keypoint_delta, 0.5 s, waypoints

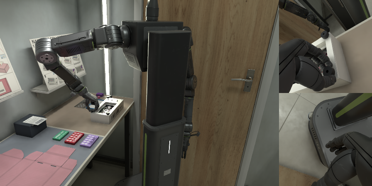R 343 889 1196, 29 82 49, -43 57 -70, 81, tips 13 -10 103, 18 89 104, 3 90 105, -11 90 102, -24 88 86. L -279 562 1148, 0 100 1, -100 0 -4, 14, tips 13 -25 104, 20 -52 105, 5 -53 105, -8 -34 52, -18 -33 47. Base. Camera 1400, 1 36 93, 100 -2 0

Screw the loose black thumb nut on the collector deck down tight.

Rt500500500 L498500501528500521476500482t500488497i500507498m500505499r500500497l500499497
